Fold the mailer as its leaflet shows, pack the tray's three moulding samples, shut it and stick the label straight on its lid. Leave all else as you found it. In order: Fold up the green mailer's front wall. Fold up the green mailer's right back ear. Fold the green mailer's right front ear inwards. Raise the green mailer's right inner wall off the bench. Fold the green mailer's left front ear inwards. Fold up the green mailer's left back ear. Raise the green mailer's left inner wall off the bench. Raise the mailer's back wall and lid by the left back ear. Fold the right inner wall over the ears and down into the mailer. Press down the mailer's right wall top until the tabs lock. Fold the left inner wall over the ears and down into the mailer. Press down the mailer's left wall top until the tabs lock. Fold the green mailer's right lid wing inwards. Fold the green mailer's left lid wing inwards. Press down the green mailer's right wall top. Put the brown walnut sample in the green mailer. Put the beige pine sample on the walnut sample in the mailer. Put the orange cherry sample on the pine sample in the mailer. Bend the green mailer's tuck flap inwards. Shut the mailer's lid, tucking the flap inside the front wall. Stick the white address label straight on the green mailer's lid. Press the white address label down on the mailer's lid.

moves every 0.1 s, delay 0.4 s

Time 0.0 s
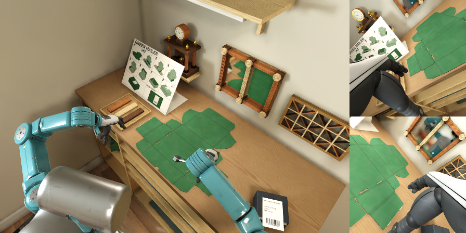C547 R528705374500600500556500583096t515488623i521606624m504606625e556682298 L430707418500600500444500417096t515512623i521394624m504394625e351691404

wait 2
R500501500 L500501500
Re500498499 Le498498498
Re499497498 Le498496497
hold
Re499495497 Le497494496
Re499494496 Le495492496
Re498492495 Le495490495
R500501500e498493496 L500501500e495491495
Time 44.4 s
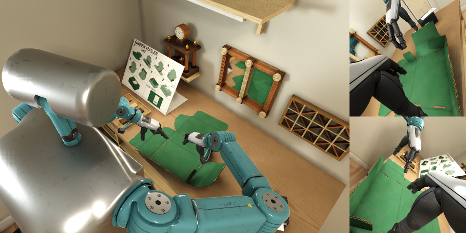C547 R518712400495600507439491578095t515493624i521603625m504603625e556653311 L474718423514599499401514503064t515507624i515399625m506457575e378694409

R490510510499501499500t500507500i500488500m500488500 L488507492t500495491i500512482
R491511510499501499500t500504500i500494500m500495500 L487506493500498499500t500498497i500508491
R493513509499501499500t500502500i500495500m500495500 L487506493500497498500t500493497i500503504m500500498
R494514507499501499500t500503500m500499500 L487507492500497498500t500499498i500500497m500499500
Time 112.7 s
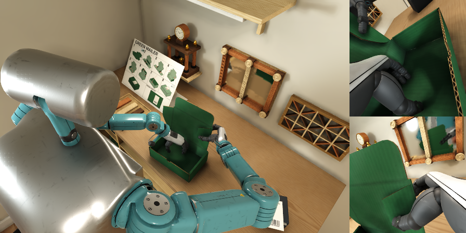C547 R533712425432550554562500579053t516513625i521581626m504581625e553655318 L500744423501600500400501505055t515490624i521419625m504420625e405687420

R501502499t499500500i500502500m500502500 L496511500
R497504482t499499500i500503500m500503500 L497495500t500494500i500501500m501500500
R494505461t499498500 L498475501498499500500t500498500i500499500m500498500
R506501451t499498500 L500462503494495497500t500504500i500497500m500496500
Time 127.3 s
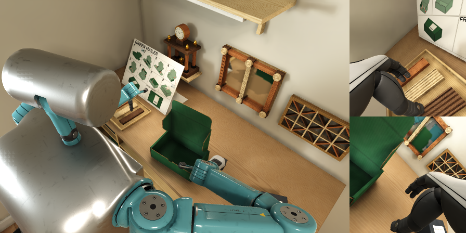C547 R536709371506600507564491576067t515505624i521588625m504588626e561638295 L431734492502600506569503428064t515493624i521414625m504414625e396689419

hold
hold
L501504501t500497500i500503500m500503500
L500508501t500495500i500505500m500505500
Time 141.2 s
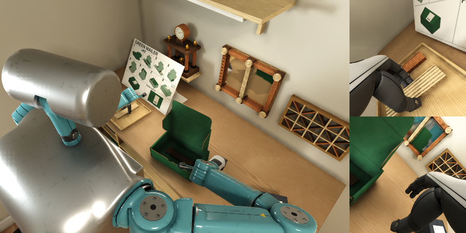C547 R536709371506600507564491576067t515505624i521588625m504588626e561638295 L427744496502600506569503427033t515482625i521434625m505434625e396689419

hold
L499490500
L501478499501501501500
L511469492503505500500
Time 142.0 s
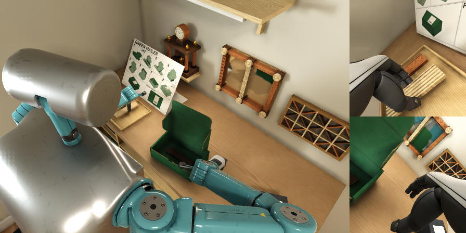C547 R536709371506600507564491576067t515505624i521588625m504588626e561638295 L428740496502600506568503427031t515480624i520435625m504434625e395689419

L517487462504519499500e477506486
L515492459504519499500
L515494458504519499500
L514495458503518500500
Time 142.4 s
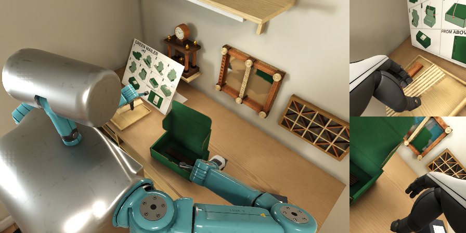C547 R536709371506600507564491576067t515505624i521588625m504588626e561638295 L436727487505599512554507416031t515480624i520435625m504434625e390692415

L514494458503519500500
L513494458502519500500e481499491
L513495458502519500500e483498493
L515495458502519500500e487499494
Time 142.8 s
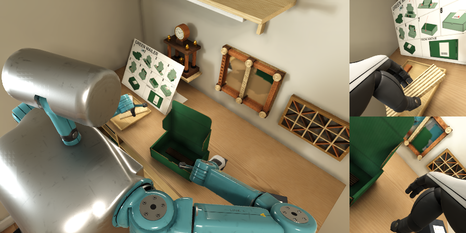C547 R536709371506600507564491576067t515505624i521588625m504588626e561638295 L443722470510598516528513405031t515480624i520435625m504434625e380694408

L516495459501519500500
L519495460500519500500
L523496463500519501500t501478495
L528497466500519501500
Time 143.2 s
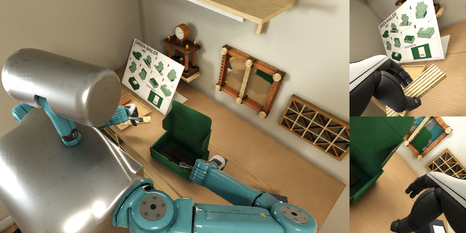C547 R536709371506600507564491576067t515505624i521588625m504588626e561638295 L449720452515597517501517401031t515480624i520435625m504434625e372694404

L532498470500519501500e516503505
L535500473499519502500
L538500475499518502500
L542500476498514502500
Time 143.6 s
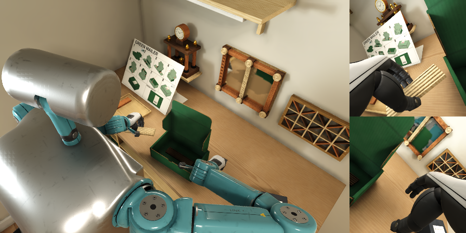C547 R536709371506600507564491576067t515505624i521588625m504588626e561638295 L457718435518597514474518405031t515480624i520435625m504434625e371695402

L545501477497509502500
L549503482497504503500e553503496
L551506489497501504500
L548516497497500504500
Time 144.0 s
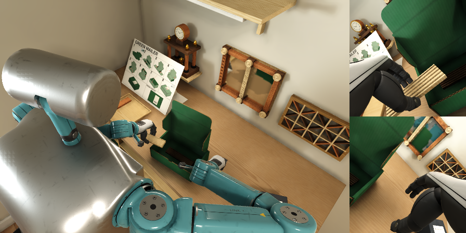C547 R536709371506600507564491576067t515505624i521588625m504588626e561638295 L472718423518598509449517416030t514480624i520435625m504434625e380697404

L541528501497500504500
L526541503498500505500
L513547504498500505500
L504540503
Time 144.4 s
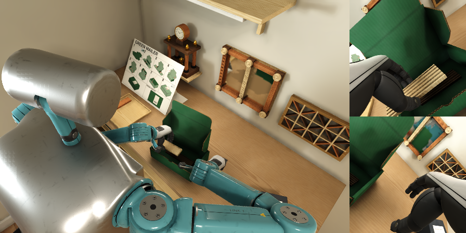C547 R536709371506600507564491576067t515505624i521588625m504588626e561638295 L492719415514599504442511419030t514480624i520435625m504434625e401698402

L500527502
L499513501
hold
hold
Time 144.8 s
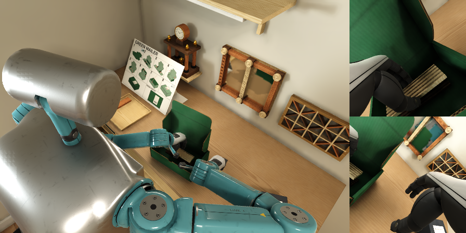C547 R536709371506600507564491576067t515505624i521588625m504588626e561638295 L504734415506600500441504419030t514480624i520435625m504434625e413697399

hold
Lt501484497i500509498m500505499
Lt500494499i500503499m500502499
Lt500501500i500499500m500499500
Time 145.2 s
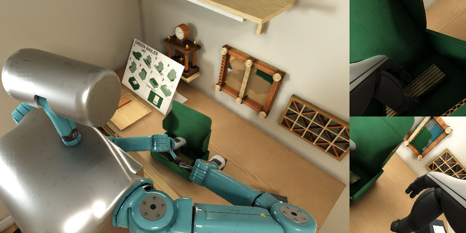C547 R536709371506600507564491576067t515505624i521588625m504588626e561638295 L504741416506600500441503419030t514480624i520435625m504434625e413698398

Lt500501500
Lt500502500i500498500m500498500
Lt500502500i500498500m500498500
Lt500505500i500493500m500493500
Lt501503500i500492500m500492500
Lt501500500
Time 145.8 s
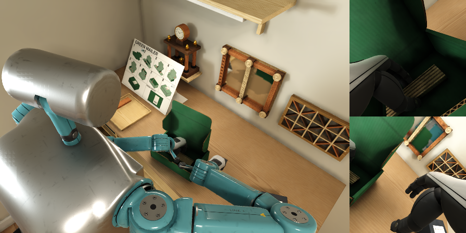C547 R536709371506600507564491576067t515505624i521588625m504588626e561638295 L504741416506600500441503419035t514482624i521433625m504432626e413698398

Lt501498500
hold
Lt500498500
L500497499
L498478499e500498506
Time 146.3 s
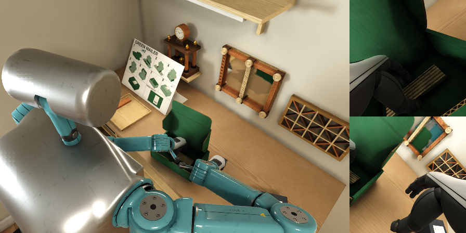C547 R536709371506600507564491576067t515505624i521588625m504588626e561638295 L504741416506600500441503419046t515486624i521425625m504424626e413698398

L495458498e500497510
L484453496e493498509
L470460495500499500500
L457473497500495499500
L449483501500491497500
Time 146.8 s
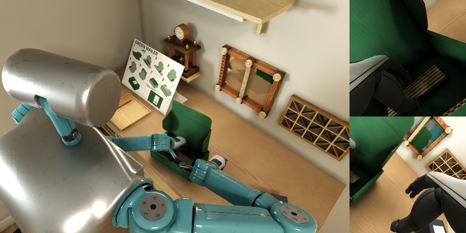C547 R536709371506600507564491576067t515505624i521588625m504588626e561638295 L504738416506600500441503419044t515483624i521424625m504424626e413697398

L447492508500489496500
L447496516500488496500
L448499522500487496500e450496503
L451501526501487496500
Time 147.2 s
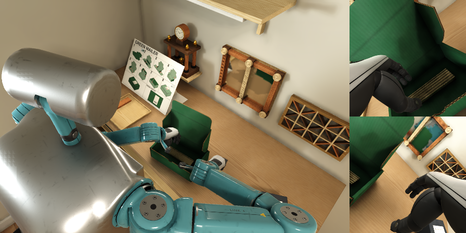C547 R536709371506600507564491576067t515505624i521588625m504588626e561638295 L493721414508600500443504418044t515483624i521424625m504424626e405698401

L460502533502486496500
L468503539504484495500
L473504542505482495500
L473504543505482495500e483494501
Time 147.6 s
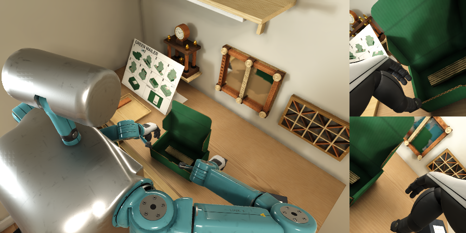C547 R536709371506600507564491576067t515505624i521588625m504588626e561638295 L471719420514599502459507409044t515483624i521424625m504424626e385699400

L473504544505481496500e488494503
L473504545505481497500
L474504546503481498500
L474504546502481499500
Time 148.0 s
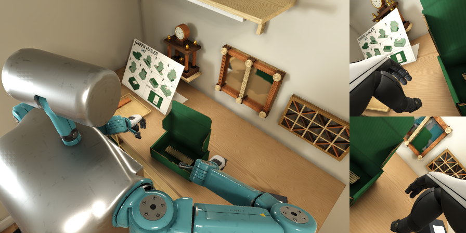C547 R536709371506600507564491576067t515505624i521588625m504588626e561638295 L456720436520597510481514403044t515483624i521424625m504424626e371696400

L474503547500480499500e507499510
L473503547499480500500e509498514
L473503547497481501500e513497516
L475503546496482501500e517496518
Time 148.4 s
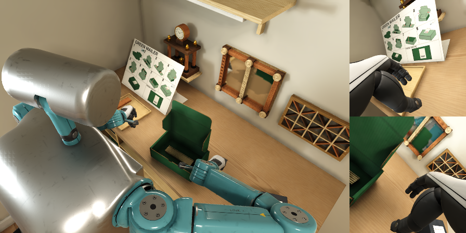C547 R536709371506600507564491576067t515505624i521588625m504588626e561638295 L445721455521595521508520402044t515483624i521424625m504424626e367694401

L476504545494482502500e520495521
L476505544493482502500e523493524
L476508543492482502500
L478512541492483503500
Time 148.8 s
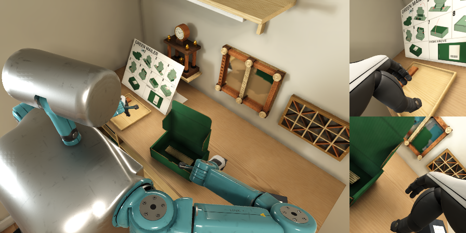C547 R536709371506600507564491576067t515505624i521588625m504588626e561638295 L434723475515596524536518408044t515483624i521424625m504424626e371693407

L480521538491487503500
L482527534492492503500
L489520521495496502500
L496508507
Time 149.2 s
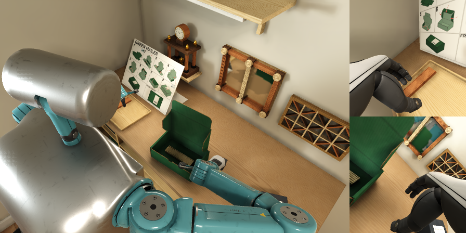C547 R536709371506600507564491576067t515505624i521588625m504588626e561638295 L423725494507598517558510419044t515483624i521424625m504424626e380690416

hold
hold
hold
L502512500
